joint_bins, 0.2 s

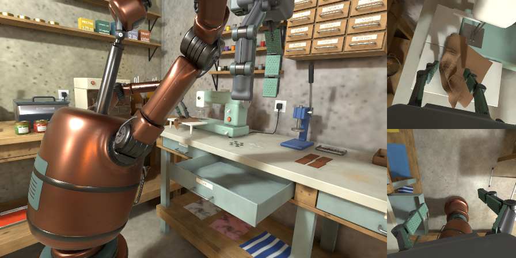R joints 167 61 44 72 39 110 121, 104 -710 1183, 0 0 -100, -97 -26 0, 138. L joints 122 76 -82 97 93 -79 48, 797 290 986, 47 -2 -88, -4 -100 0, 76. Torso joints 149. Camera -198 -889 1200, 67 72 -20, 74 -68 4

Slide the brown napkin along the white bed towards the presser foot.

128 128 128 128 128 128 128 255 128 126 128 131 127 128 133 168 128
